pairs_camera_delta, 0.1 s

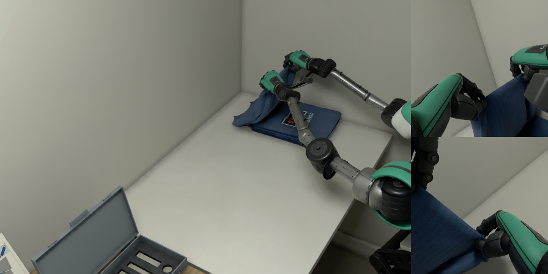R 364 -303 2196, -26 25 93, -60 -79 5, 0, tips 11 43 122, 22 57 125, 4 60 127, -13 52 122, -28 53 109. L 280 -221 2083, 2 15 99, 50 85 -14, 0, tips 20 -44 123, 21 -59 127, 4 -55 125, -12 -50 119, -28 -51 109. Base. Camera 1255, -4 -82 -57

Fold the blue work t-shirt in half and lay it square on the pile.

R: position x=+11 y=+9 z=-1 rotation rx=-0.1 ry=+0.3 rz=-0.4 grip=-1 thumb thumb_x=+9 thumb_y=+32 thumb_z=-18 index index_x=-3 index_y=-20 index_z=-10 middle middle_x=+1 middle_y=-14 middle_z=-7 ring ring_x=+0 ring_y=-1 ring_z=-1 little little_x=+0 little_y=+1 little_z=+0 | L: position x=+11 y=+8 z=+0 rotation rx=-0.1 ry=+0.3 rz=-0.4 thumb thumb_x=+1 thumb_y=-32 thumb_z=-19 index index_x=-2 index_y=+24 index_z=-11 middle middle_x=+0 middle_y=+11 middle_z=-6 ring ring_x=+0 ring_y=+0 ring_z=+0 little little_x=+0 little_y=+0 little_z=+0 | base forward=+0 left=+0 turn_left=+0.0
